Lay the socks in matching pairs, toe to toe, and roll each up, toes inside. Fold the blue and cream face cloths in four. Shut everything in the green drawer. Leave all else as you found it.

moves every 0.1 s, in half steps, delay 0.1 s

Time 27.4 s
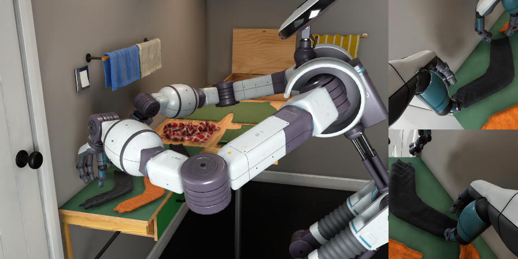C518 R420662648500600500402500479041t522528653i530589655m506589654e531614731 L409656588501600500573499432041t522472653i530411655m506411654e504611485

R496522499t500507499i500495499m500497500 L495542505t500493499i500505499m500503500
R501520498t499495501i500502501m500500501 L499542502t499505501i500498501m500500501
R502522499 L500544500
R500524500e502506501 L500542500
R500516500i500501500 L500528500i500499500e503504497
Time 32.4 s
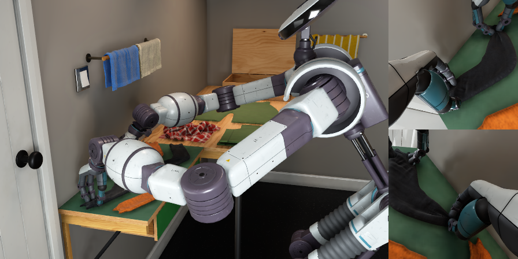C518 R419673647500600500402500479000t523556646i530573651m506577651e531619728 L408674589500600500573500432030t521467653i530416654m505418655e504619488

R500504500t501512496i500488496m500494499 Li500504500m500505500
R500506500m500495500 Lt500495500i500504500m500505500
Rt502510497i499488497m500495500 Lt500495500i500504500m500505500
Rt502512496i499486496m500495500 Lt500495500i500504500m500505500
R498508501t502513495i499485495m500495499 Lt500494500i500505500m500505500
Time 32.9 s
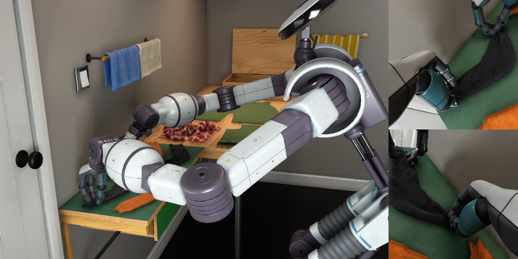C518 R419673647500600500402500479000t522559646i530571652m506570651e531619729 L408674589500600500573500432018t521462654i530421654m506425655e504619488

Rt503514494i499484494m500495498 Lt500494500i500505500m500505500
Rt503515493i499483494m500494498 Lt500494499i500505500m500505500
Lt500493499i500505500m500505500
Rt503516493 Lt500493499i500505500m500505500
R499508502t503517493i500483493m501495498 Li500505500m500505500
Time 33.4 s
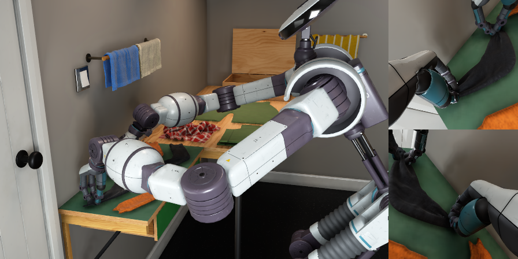C518 R419673647500600500402500479000t522559647i529570653m506568651e531619729 L408674589500600500573500432003t521454653i530428655m506432655e504619488

Rm501494498 L499510498t500496500i500505500m500506500
Rt504518492i500482493 Lt500496500i500506500m500506500
Lt500495500i500506500
Rt503518491m500493497 L499510498t500498499i500507499m500502499
R500508500t503519491i499481492 Lt501489496i499507497m501505497
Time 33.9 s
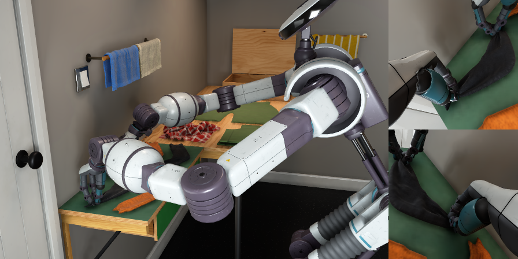C518 R419673647500600500402500479000t522559648i530570653m506567652e531619729 L408674589500600500573500432000t521453655i530434656m505437656e504619488

Lt503475491i499516493m501509495
Lt505462484i498522489m502512493
L499508498t505460482i498525488m502513493
R498508501 Lm501514493
hold
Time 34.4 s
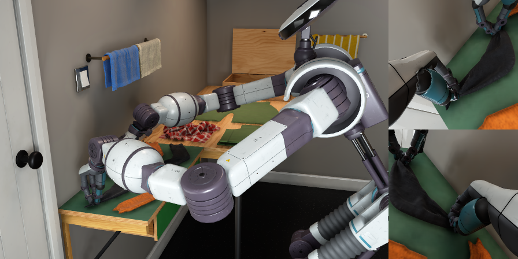C518 R419673647500600500402500479000t522559648i530570653m506567652e531619729 L408674589500600500573500432000t522452654i532435655m509437656e504619488

Rm501493497
L500508500
hold
R500506500 L500510500
hold
R498508501i499480492
L500508500
Rt503520491
hold
L500510500
Rt504521490i501479491m500493497
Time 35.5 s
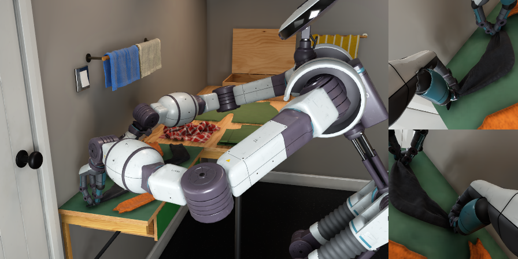C518 R419673647500600500402500479000t522559649i528570654m507566652e531619729 L408674589500600500573500432000t521451654i532435655m503440654e504619488

R499508502
hold
Rt503521490m500493497
hold
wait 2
R502474499 L502476499
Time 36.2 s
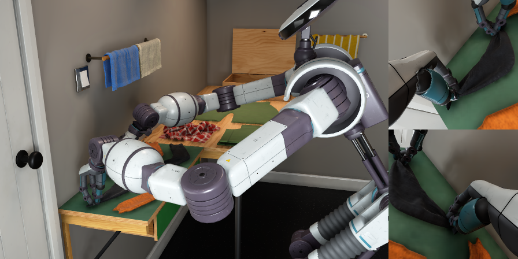C518 R419673647500600500402500479000t523560649i533569654m506563652e531619729 L408674589500600500573500432000t521451654i532435655m503440654e504619488

R504444499m501495497 L504446499
R506428498t503520490i496479491 L503428497
R508434498m500497498e494466508 L508434498
R507444504i495479491e497468511 L509444504
R506462507 L506462507500500500500
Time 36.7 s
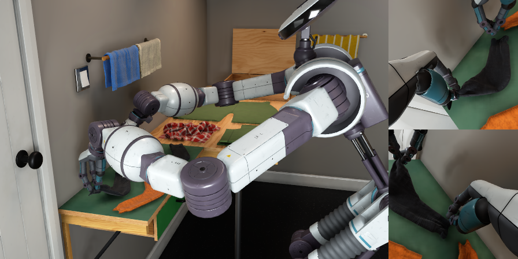C518 R421658647500600500402500479000t523562649i534569654m506561651e530613730 L409659589500600500573500432000t521451654i532435655m503440654e504614486

R504486505t503520490
Ri499477490m501496499
L500502500
Rt503516492i500479491m500498499 L500500500
Rt502509495i498485494m499500500
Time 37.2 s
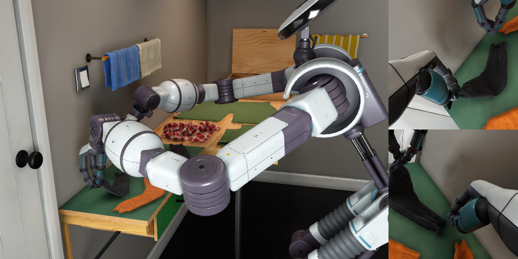C518 R421655648500600500402500479000t522562649i532570655m506561651e530611732 L410656589500600500573500432000t521451654i532435655m503440654e503613486

Rt500502498i497490496m499502501
Rt499495501i497495499m500504503
R499502498t499492502i499498500m499506503
R500506492500502500500t499482503i501507501m499513503 L500504500
R498512486500504500500t498468503i501516501m499528504 L502506501
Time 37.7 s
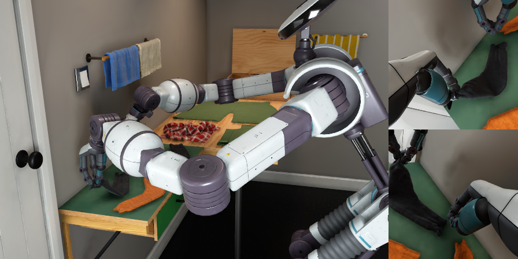C518 R421655648500600500402500479000t521557649i531570655m505564653e530611732 L410656590500600500573500432000t521451654i532435655m503440654e503613486

R498516484500504500500t499464502i500528500m500527501 L503506503
R498516484500504500500t500474501i499522500m501518500 L501504504
R498514486500504500500t501487500m501511499 L501506504
R498514486500504500500 L502506501
R499516490500504500500i499500500 L502506501
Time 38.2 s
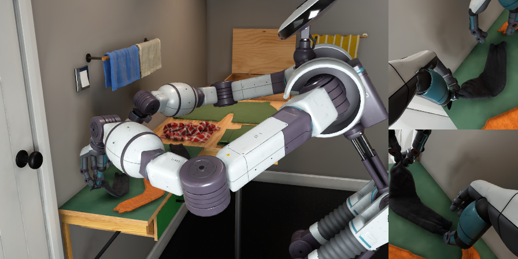C518 R421659643500600500401500484058t520518652i531598656m505595655e528614728 L410658590500600500573500432000t521451654i532435655m503440654e503613486

R500516492500504500500t500500501i499499499 L502504501
R498516492501504502500 L503506503
R498516494501504502500t501501501 L501506504
R499518498t501502501 L501506504
R500518500500502500500t501501500 L502504501
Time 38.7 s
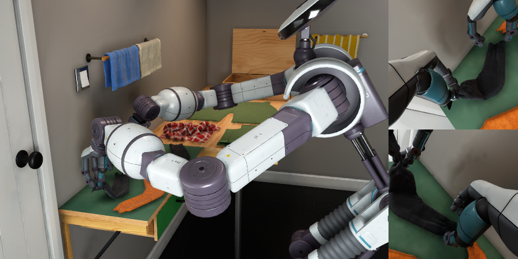C518 R420663642500600500401500487058t521519653i530596655m505597655e528616726 L411659591500600500573500432000t521451654i532435655m503440654e503614486

R500518500 L503504503
R502518499 L501504504
R500518500 L501506504
R500520500e500502500 L501506502
R500520500 L502504501
